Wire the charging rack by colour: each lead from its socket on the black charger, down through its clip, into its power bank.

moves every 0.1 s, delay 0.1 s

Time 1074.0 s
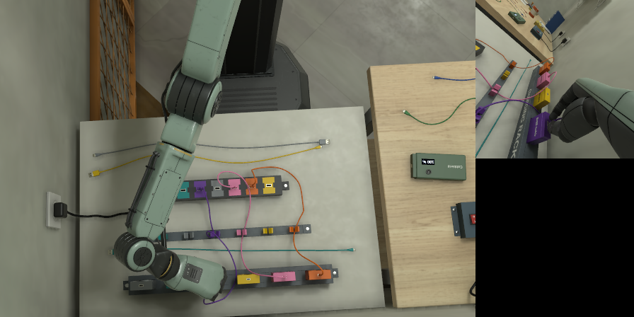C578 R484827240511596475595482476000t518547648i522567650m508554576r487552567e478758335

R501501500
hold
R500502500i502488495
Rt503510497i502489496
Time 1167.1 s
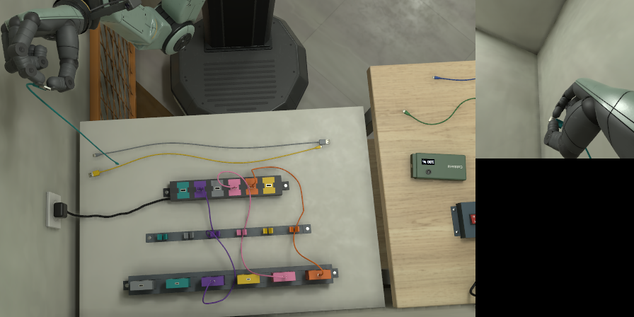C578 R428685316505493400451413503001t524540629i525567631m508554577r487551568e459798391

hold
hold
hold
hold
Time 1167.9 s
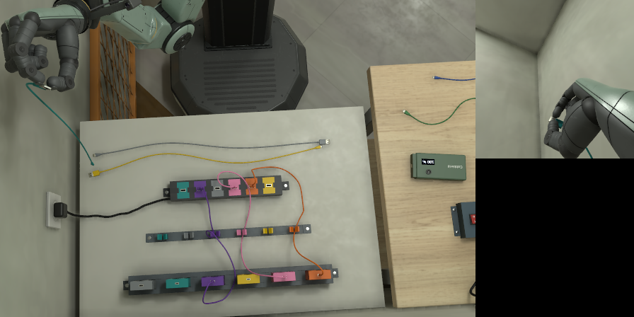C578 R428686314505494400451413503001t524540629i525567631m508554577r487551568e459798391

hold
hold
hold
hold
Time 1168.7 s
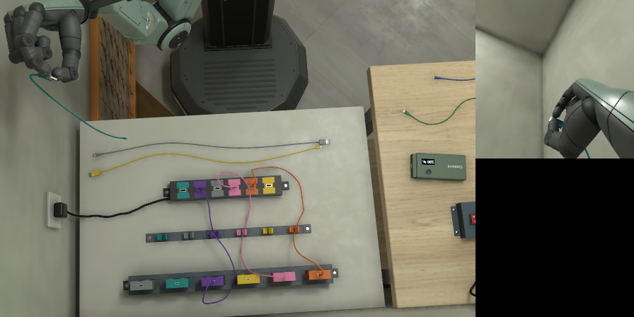C578 R433685324512498401463407498001t524540629i525567631m508554577r487551568e455798395

R519501539502492516500t500508497i501494497m500500499
R520504540502491517500t500509496i501493496
R520506540501490517500t500510495i501492496r500501499
R520510540501490518500
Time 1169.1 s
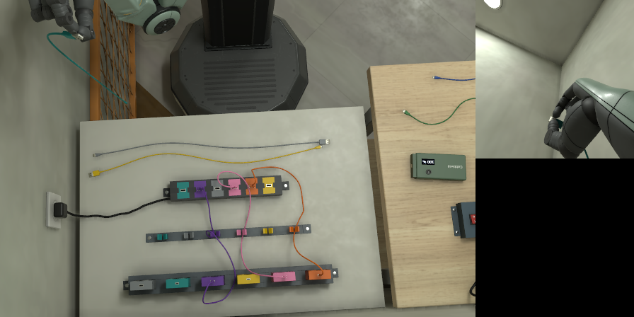C578 R442687341524504403489401493001t524541629i524567631m508554576r486552568e449798406

R520513539501490518500
R520516538501489519500
R520522538502487520500
R520527538502487521500
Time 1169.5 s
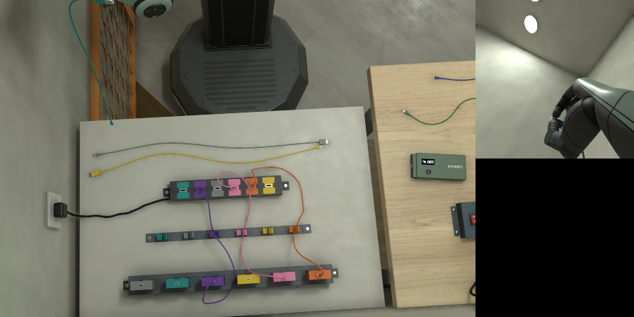C578 R451695356535514407515402491001t524541629i524567631m508554576r486552567e445798417

R520533537502487523500
R519538534502487523500
R515544526502490521500
R511549516502494518500
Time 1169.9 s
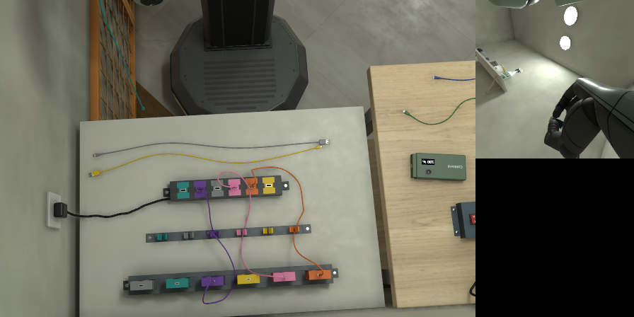C578 R460715372541529414551414495001t524541629i524567631m508554576r486552567e447801424

R509552508502497516500
R507554504502500514500
R506555502501501513500
R506555501501502514500
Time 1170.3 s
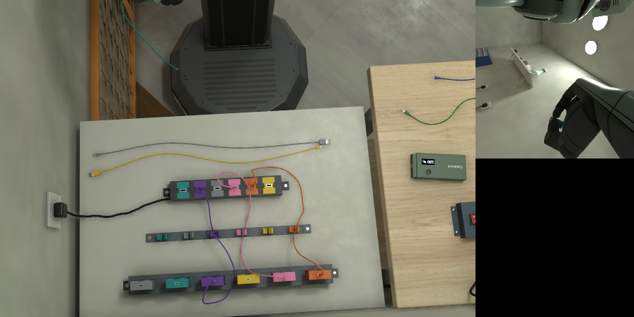C578 R462736374535537414566425495001t524541629i524567631m508554576r486552567e462809428

R505555495499502513500
R503556489496502512500
R502558481494503512500
R502559474494503511500
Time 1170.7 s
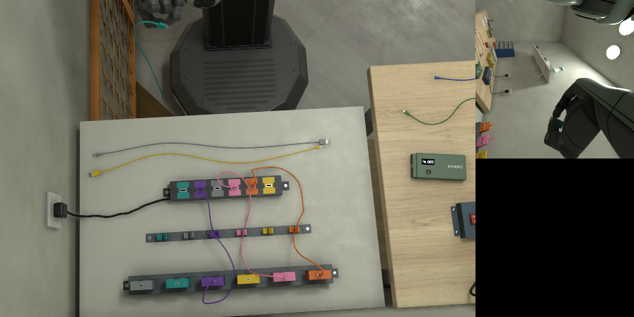C578 R463761369524536410578438496001t524541629i524567631m508554576r486552567e483816430

R502558470496502512500
R501557467498502513500
R500554464499501513500
R500551459500501514500
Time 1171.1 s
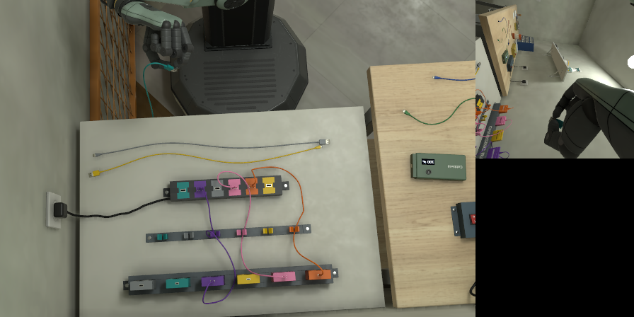C578 R464790351516535408589455498001t524541629i524567631m508554576r486552567e496818431

R500546454499500516500
R500543451498499517500
R500541448498499517500
R500538447499499517500
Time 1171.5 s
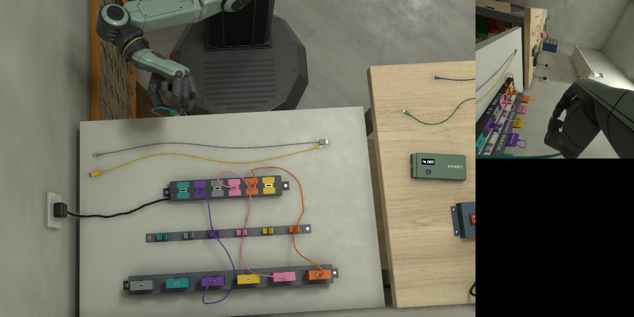C578 R464808332510535407597475501001t524541629i524567631m508554576r486552567e495818428

R500537446499499517500
R500537446498499517500t500511495i502490495
R500537449498499516500
R500535455499500514500
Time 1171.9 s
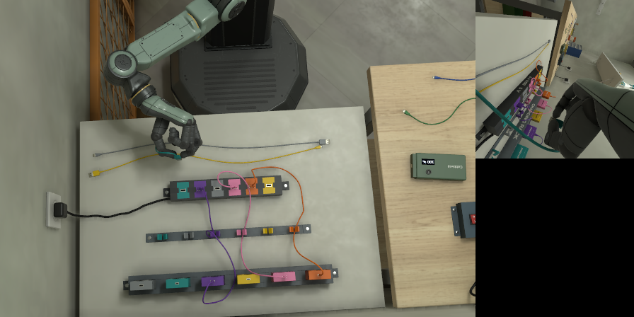C578 R464825309504534406600500505001t523541629i525567631m508554576r486552567e490816420

R500531467499500510500
R500527478499500506500
R499519487
R499511493
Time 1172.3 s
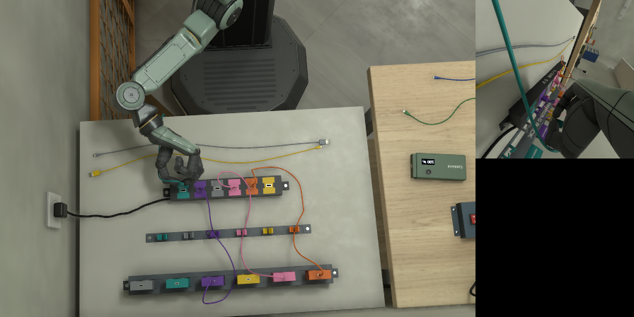C578 R465838299502534406599510505001t523541630i525567631m508554576r486552567e488815415

R499505496t500510495i501491495
Rt500507497i501494497
Rt500506497
R499499500r500499501
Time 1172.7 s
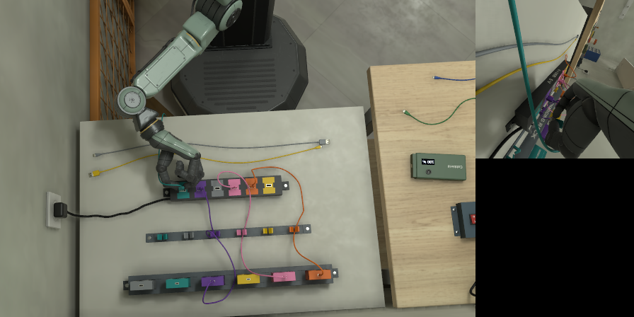C578 R465839298501534406599510505001t522540630i524567631m508554576r486552567e488815415

Rm500500501
hold
hold
R499499500
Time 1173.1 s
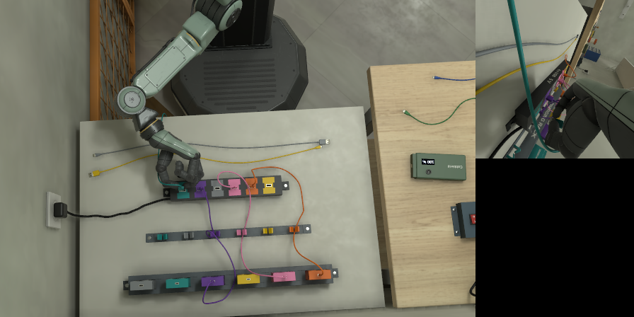C578 R464839298501534406599510505001t522540630i525567631m508554577r487551568e488815415

hold
hold
hold
hold
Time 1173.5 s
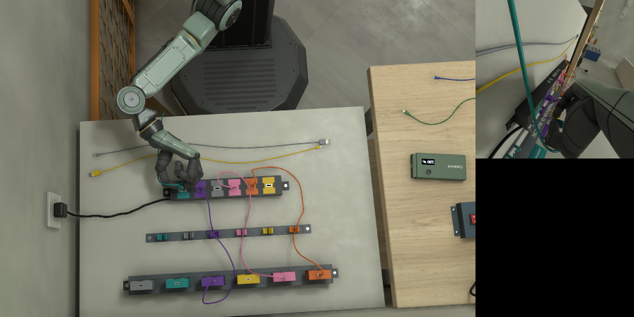C578 R464839298501534406599510505001t522540630i525567631m508554577r487551568e488815415

hold
hold
hold
hold
hold
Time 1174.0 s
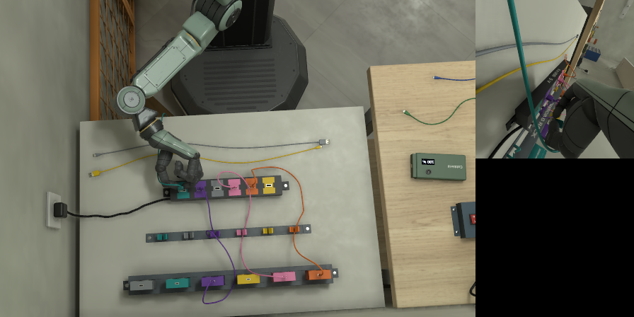C578 R464839298501534406599510505001t522540630i525567631m508554577r487551568e488815415

hold
R499498499
R499495499
R498492499
R496490499
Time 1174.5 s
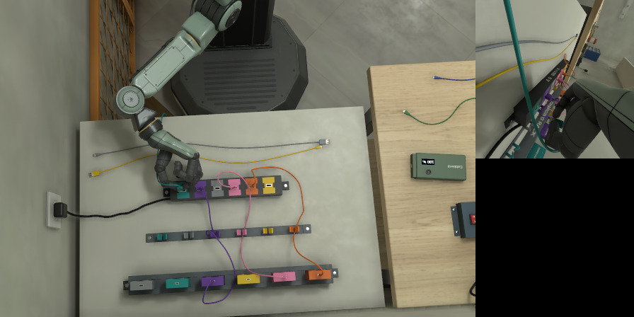C578 R464837297501534406599510505001t522540630i525567631m508554577r487551568e488815414

R495488499
R495487498
R494488496
R492490494
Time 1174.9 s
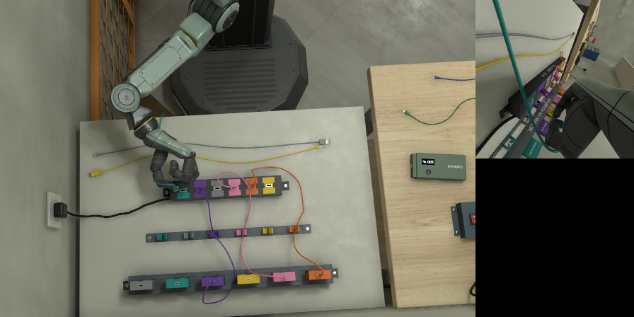C578 R461831296501534406599510505001t522540630i525567631m508554577r487551568e485814412

R490493490
R488495488
R486496486
R486497486
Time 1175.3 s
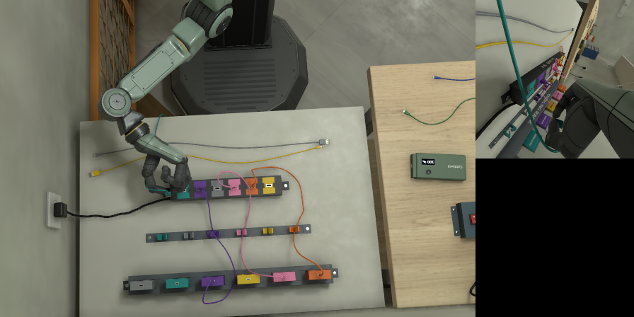C578 R456829291501534406599510505001t522540630i525567631m508554577r487551568e480812407

R487497487
R488497488
R491498491
R494498495
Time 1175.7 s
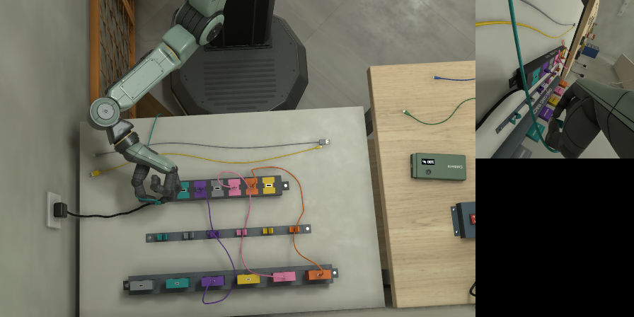C578 R451828286501534406599510505001t522540630i525567631m508554577r487551568e476809401

R497499498
hold
hold
hold
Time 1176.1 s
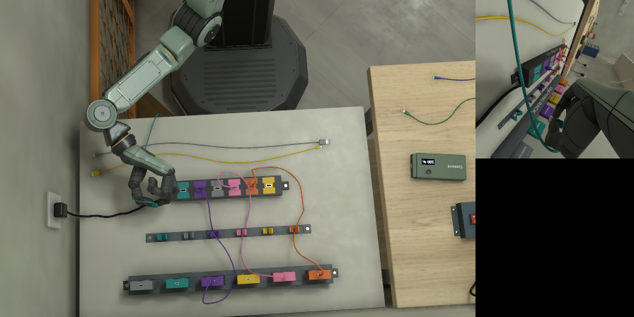C578 R450828286501534406599510505001t522540630i525567631m508554577r487551568e475809401

hold
hold
R501500500
hold
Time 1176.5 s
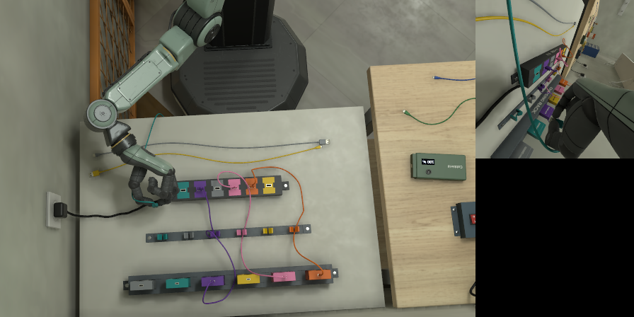C578 R450828286501534406599510505001t522540630i525567631m508554577r487551568e475809401

hold
hold
B504500500
B515500500
